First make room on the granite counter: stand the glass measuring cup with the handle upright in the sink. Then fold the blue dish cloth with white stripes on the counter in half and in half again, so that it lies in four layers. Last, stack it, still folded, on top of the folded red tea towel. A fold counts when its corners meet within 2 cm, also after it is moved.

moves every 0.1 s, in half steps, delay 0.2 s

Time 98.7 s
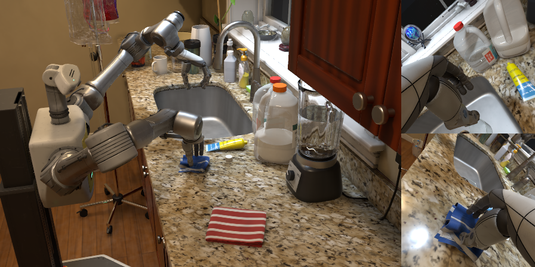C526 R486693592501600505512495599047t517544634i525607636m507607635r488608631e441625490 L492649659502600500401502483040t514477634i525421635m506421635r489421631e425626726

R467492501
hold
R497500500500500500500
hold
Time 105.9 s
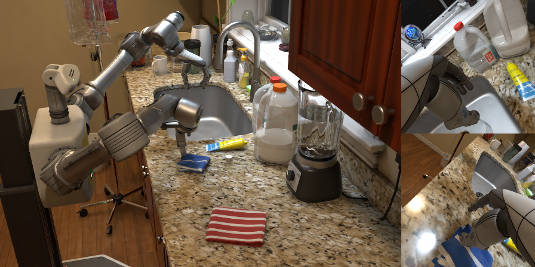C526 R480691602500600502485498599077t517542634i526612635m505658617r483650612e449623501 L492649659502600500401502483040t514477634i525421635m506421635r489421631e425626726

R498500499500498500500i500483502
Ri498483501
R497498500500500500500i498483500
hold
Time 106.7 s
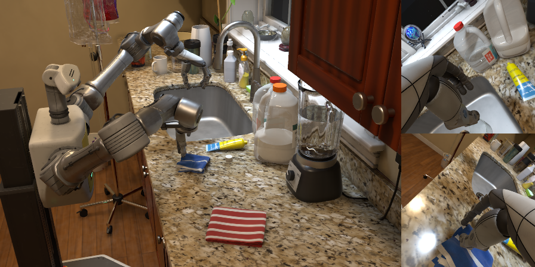C526 R480691602500600502484498599058t517542634i525573638m505658617r483650612e449624501 L492649659502600500401502483040t514477634i525421635m506421635r489421631e425626726

R499506502i500496499
R497512500i499497499
R497514500i499497499
R499512502i500498498
R497508500t500499500
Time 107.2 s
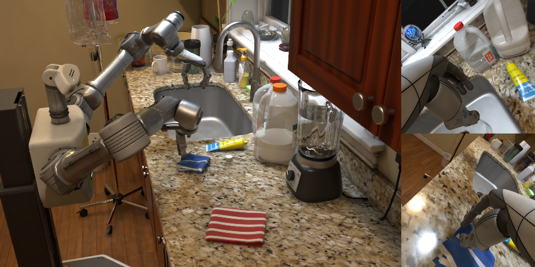C526 R480693602500600502485498599055t517542633i525568637m505658617r483650612e449624501 L492649659502600500401502483040t514477634i525421635m506421635r489421631e425626726

hold
hold
hold
R502508501496500499500
R503518503490500499500
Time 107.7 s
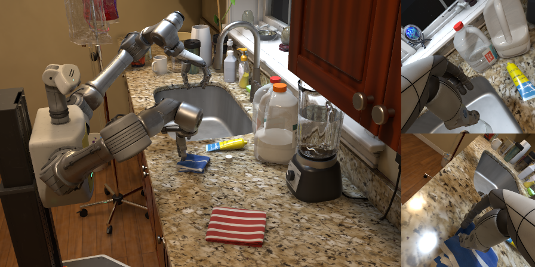C526 R480695602500600502485498599055t517541633i525567635m505658617r483650612e449624501 L492649659502600500401502483040t514477634i525421635m506421635r489421631e425626726

R503522503491500498500
R499520502
R497510500
hold
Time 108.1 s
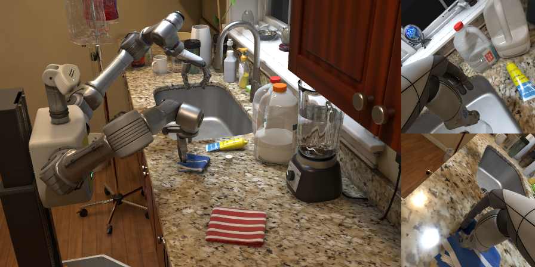C526 R481699603501600497485503599055t517541633i525567635m505658617r483650612e451623504 L492649659502600500401502483040t514477634i525421635m506421635r489421631e425626726

hold
hold
Rt497481501
hold
Rt497480501
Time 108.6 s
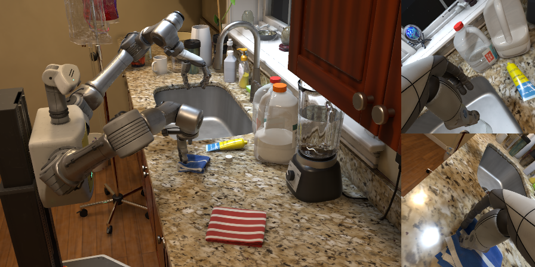C526 R481699603501600497485503599056t517541633i525566635m505658617r483650612e451623504 L492649659502600500401502483040t514477634i525421635m506421635r489421631e425626726

Rt498486500
hold
hold
hold
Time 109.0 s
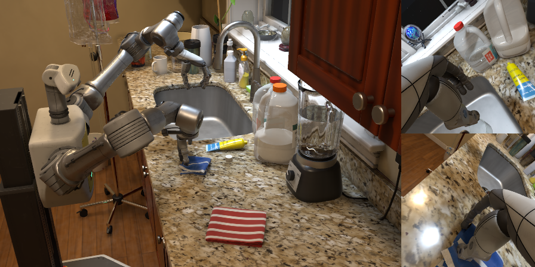C526 R481699603501600496485504599076t514520634i525567635m505658617r483650612e451623504 L492649659502600500401502483040t514477634i525421635m506421635r489421631e425626726

hold
hold
R498486499
R498470499
R497462500
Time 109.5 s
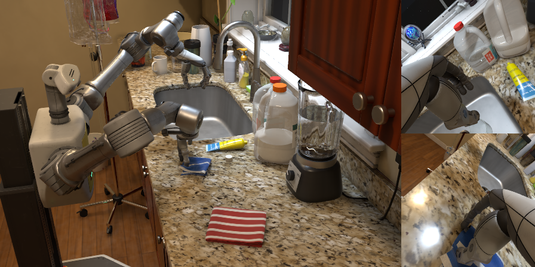C526 R481699603501600496485504599079t513517634i525567635m505658617r483650612e451623504 L492649659502600500401502483040t514477634i525421635m506421635r489421631e425626726

R497464500
R497478500
hold
hold
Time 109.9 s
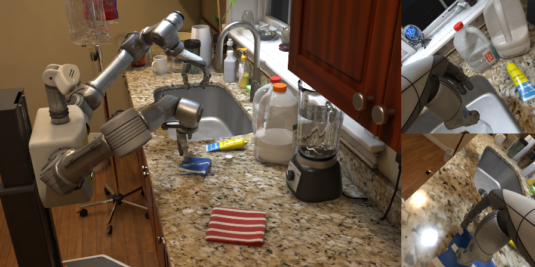C526 R481692602501600497485503599080t513516634i525567635m505658617r483650612e449622503 L492649659502600500401502483040t514477634i525421635m506421635r489421631e425626726

hold
R497498500
Rt499493500i500503500m500492505r502492506
Rt502510500m501485511r504486511
Rt503519499m502485510r505486510
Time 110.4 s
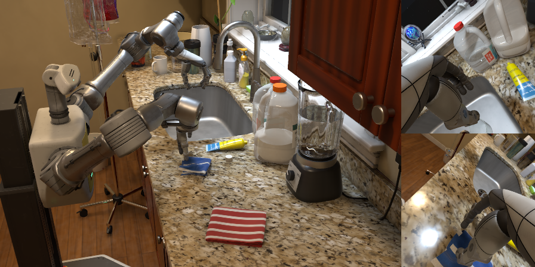C526 R481692603501600497485503599081t513515634i525567635m505656619r483648613e449622504 L492649659502600500401502483040t514477634i525421635m506421635r489421631e425626726

Rm502484509r503485509
Rm502484508r501484508
Rm502483507r500484507
Rt500500501m501483506r500484506
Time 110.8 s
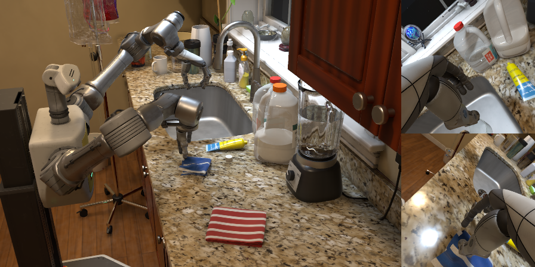C526 R481692603501600497485503599053t516533633i525570635m507634632r488627627e449622504 L492649659502600500401502483040t514477634i525421635m506421635r489421631e425626726

Rm500483504r500483504
Rt500499501m499483503r500483503
Rm499483502r500483502
Rt500499500m499483501r501483501
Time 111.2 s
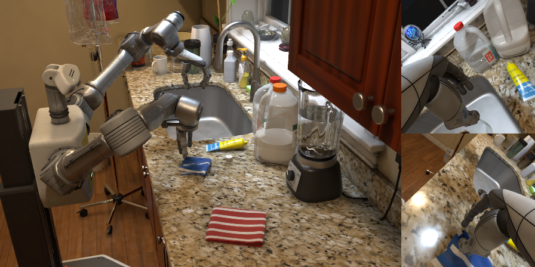C526 R481692603501600497485503599042t516532634i525570635m508611639r488605633e449622504 L492649659502600500401502483040t514477634i525421635m506421635r489421631e425626726

Rm500483500r501483500
Rm500483498r501484499
Rm500483497r500484498
R501498498500508500500m499484496r500488497
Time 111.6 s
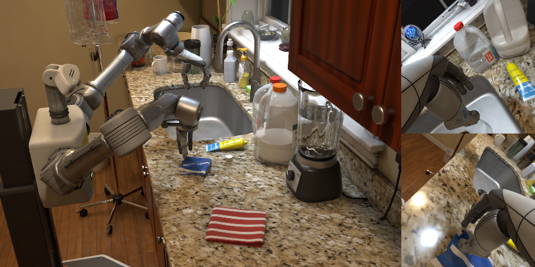C526 R481692603501600497485503599031t515532634i525570635m507588639r489583634e449622504 L492649659502600500401502483040t514477634i525421635m506421635r489421631e425626726

R506498500502514501500m499487497r500493498e500502497
R507498501502518501500
R507498501501520498500
R507498501501522498500
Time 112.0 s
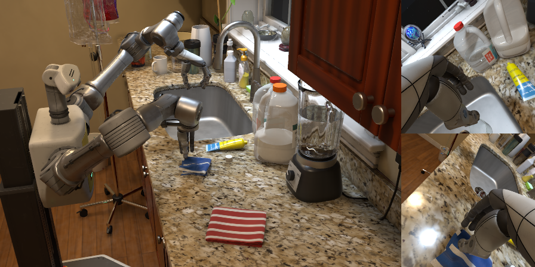C526 R482692603500600497493503600022t515532634i525570635m506571635r489571631e448621503 L492649659502600500401502483040t514477634i525421635m506421635r489421631e425626726

R506498500503522500500
R507498501503522500500
R507498501501520498500
R504500501501518498500
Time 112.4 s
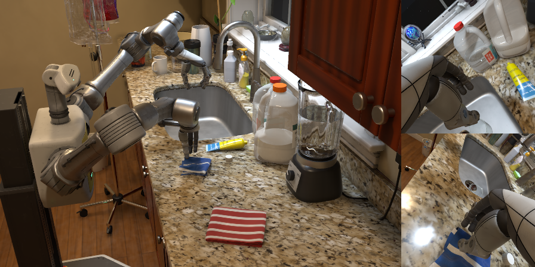C526 R484691603500600499510501599022t515532634i525570635m506570635r489570631e445619503 L492649659502600500401502483040t514477634i525421635m506421635r489421631e425626726

R504498501503516500500
hold
hold
hold
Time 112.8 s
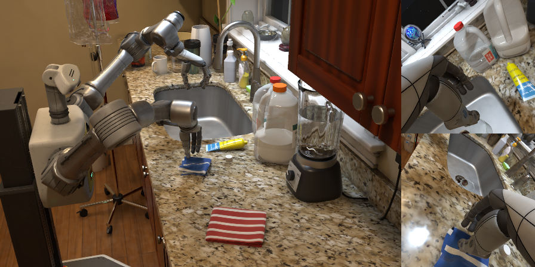C526 R485691603499600500521500598022t515532634i525570635m506570635r489570631e443616503 L492649659502600500401502483040t514477634i525421635m506421635r489421631e425626726

Rt501507500
hold
hold
hold
hold
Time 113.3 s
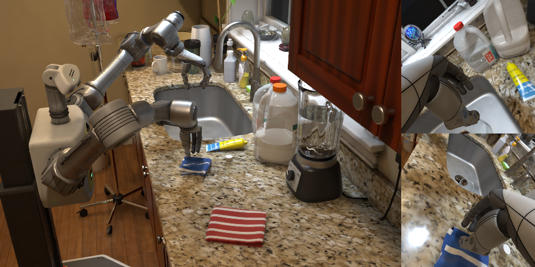C526 R485691603500600500521500598016t516538634i525570635m506570635r489570631e443616503 L492649659502600500401502483040t514477634i525421635m506421635r489421631e425626726

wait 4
R497512500
R496524499
R497524495
R497516492
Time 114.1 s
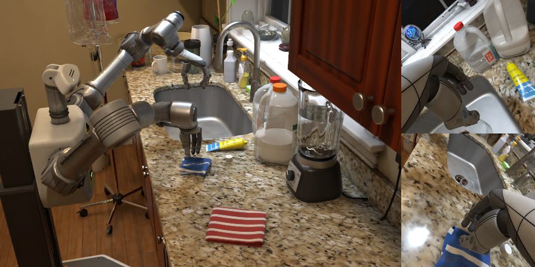C526 R485694603500600500521500598015t517538634i525570635m506570635r489570631e444616504 L492649659502600500401502483040t514477634i525421635m506421635r489421631e425626726

R497512492
R497512492
R497512492
R497510495
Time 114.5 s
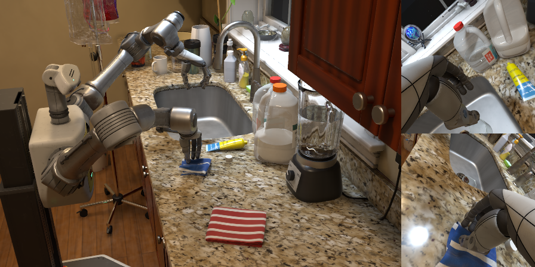C526 R485698601500600500521500598015t517538634i525570635m506570635r489570631e444617503 L492649659502600500401502483040t514477634i525421635m506421635r489421631e425626726

R497506497
hold
R497502500
hold
hold
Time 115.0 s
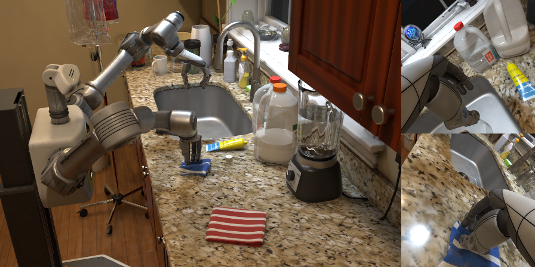C526 R485699601500600500521500598015t517539634i525570635m506570635r489570631e444617503 L492649659502600500401502483040t514477634i525421635m506421635r489421631e425626726

Rt498490500
Rt498485500
hold
hold
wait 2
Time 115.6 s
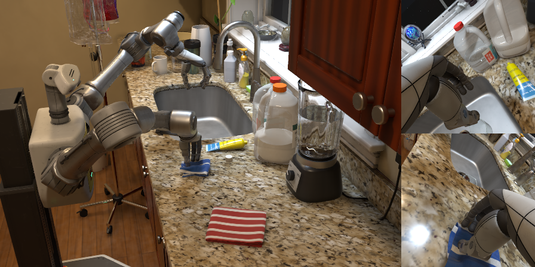C526 R485699601500600500521500598026t515527633i525570635m506570635r489570631e444617503 L492649659502600500401502483040t514477634i525421635m506421635r489421631e425626726

hold
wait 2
R498486499
R498470499
R497462500
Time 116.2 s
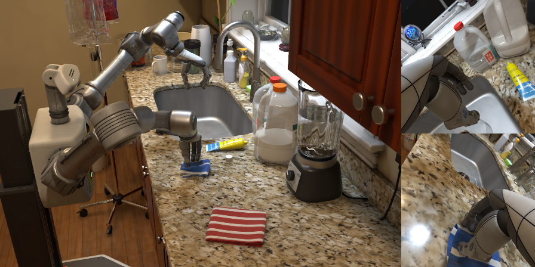C526 R485698601500600500521500598028t514525634i525570635m506570635r489570631e444617502 L492649659502600500401502483040t514477634i525421635m506421635r489421631e425626726

R497464500
R497476500
hold
hold
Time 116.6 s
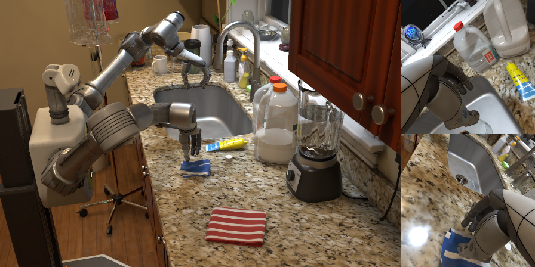C526 R485691601500600500521500598029t514524634i525570635m506570635r489570631e442617501 L492649659502600500401502483040t514477634i525421635m506421635r489421631e425626726

hold
hold
Rt499494500i500508500m500509500r500509500
Ri499511500m500511500r500512501
Ri500511500m500516503r500516502
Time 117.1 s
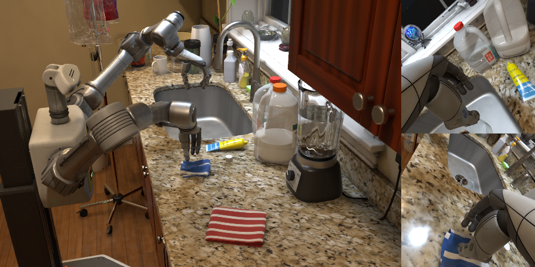C526 R485691600500600500521500598033t514523634i525572635m506572635r489573631e442617501 L492649659502600500401502483040t514477634i525421635m506421635r489421631e425626726

Rm499516502r499516501
Rm499517502r498516500
Rm499517500r498516499
Rm500517499r498516498
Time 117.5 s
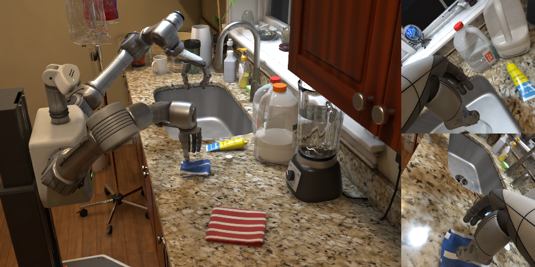C526 R485691601500600500521500598053t513518634i525582635m506593638r488594633e442617501 L492649659502600500401502483040t514477634i525421635m506421635r489421631e425626726

Rm500517498r499516497
Rm500517497r499516496
Rm500517496r499516495
Rm500517495r499516494
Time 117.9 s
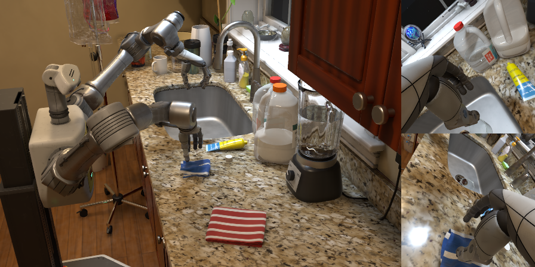C526 R485691601500600500521500598065t513518634i525583635m505616636r486615630e442617501 L492649659502600500401502483040t514477634i525421635m506421635r489421631e425626726

Rm500516493r499515493
Rm500516492r499514492
R495498490500492500500m500512494r499511493
R493498481500484500500m500508497r499508496
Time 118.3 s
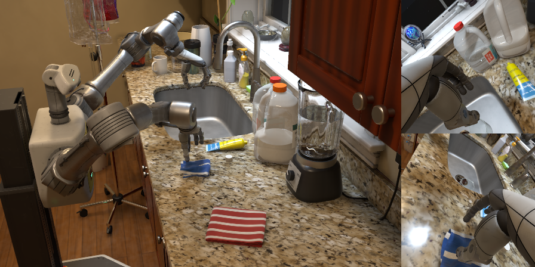C526 R485691601500600500521500598076t513518634i525583635m505638628r484636621e442617501 L492649659502600500401502483040t514477634i525421635m506421635r489421631e425626726

R493498475500482500500m500505498r499505498
R491498474500482500500m500505498r500504498
R491498474500480500500m500505497
R491498474500480500500m500505497
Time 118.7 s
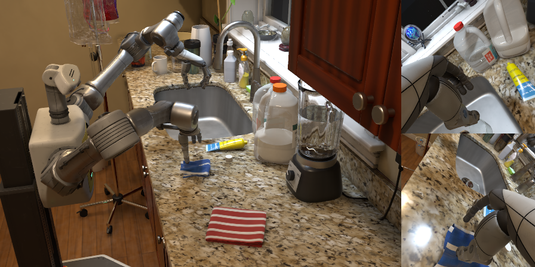C526 R484691596500600500508500600081t513518634i525583635m505648624r483645616e443622496 L492649659502600500401502483040t514477634i525421635m506421635r489421631e425626726

R493498475500480500500
R493498475500480500500
R491498476500482500500m500501500
R493498478500484500500
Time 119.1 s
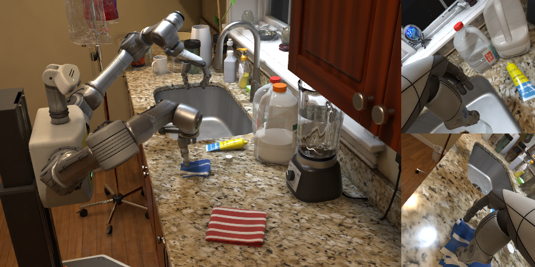C526 R482691590500600501492499600083t513518634i525583635m505653621r484646615e443626491 L492649659502600500401502483040t514477634i525421635m506421635r489421631e425626726

R495498488499490502500
R497500497499496502500
hold
hold
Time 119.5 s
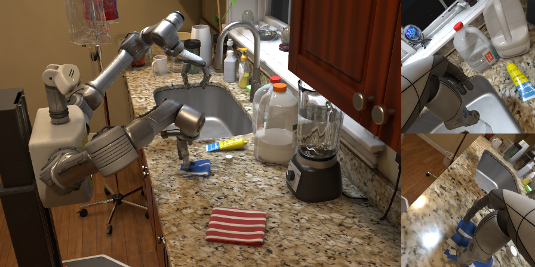C526 R482691587500600501484499599084t513518634i525583635m505654621r484646615e443628490 L492649659502600500401502483040t514477634i525421635m506421635r489421631e425626726

R499518502
R500536503497502500500
R500538503
R499526502498500499500
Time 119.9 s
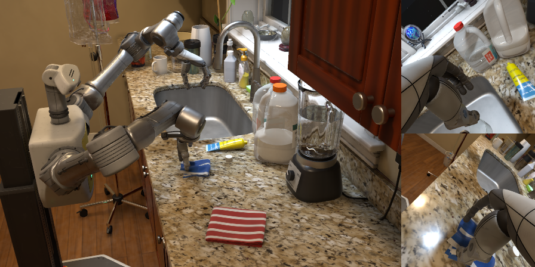C526 R482695587500600500485500599084t513518634i525583635m505654621r484646615e444628491 L492649659502600500401502483040t514477634i525421635m506421635r489421631e425626726

R497512500
hold
hold
hold
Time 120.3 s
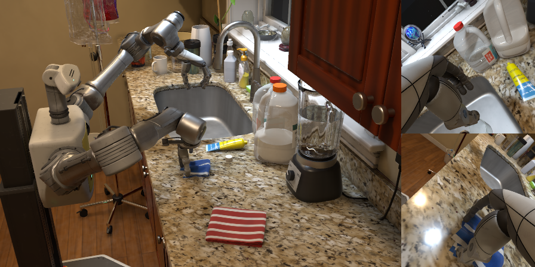C526 R482699587500600499485501599084t513518634i525583635m505654621r484646615e445628491 L492649659502600500401502483040t514477634i525421635m506421635r489421631e425626726

R499500502503500500500
R498500499504500501500
R498498499503500500500
hold
hold
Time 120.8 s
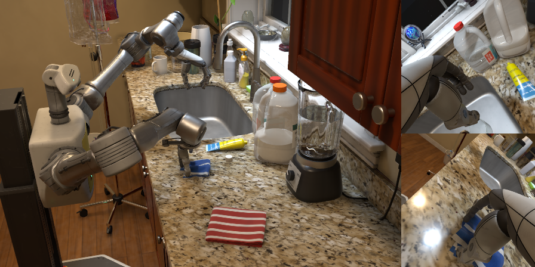C526 R482699587500600501485499599084t513518634i525583635m505654621r484646615e444629490 L492649659502600500401502483040t514477634i525421635m506421635r489421631e425626726

R497500500
hold
Ri500510500
hold
hold
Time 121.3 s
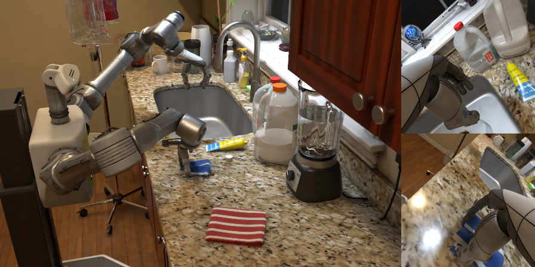C526 R482699587500600501485499599085t513518634i525585635m505654621r484646615e444629490 L492649659502600500401502483040t514477634i525421635m506421635r489421631e425626726

hold
hold
Rt500501500
hold
hold
Rt500501500
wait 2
R499482502500498500500t500501500
R499466502500496500500
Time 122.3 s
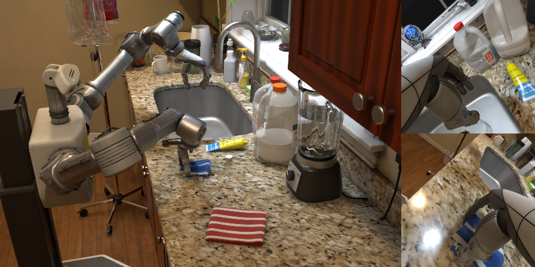C526 R482699587500600501485499599088t513519634i525592635m505654621r484646615e444629490 L492649659502600500401502483040t514477634i525421635m506421635r489421631e425626726

R502470504498486499500
R505480507496476499500
R508488509493470499500
R509492511493468499500
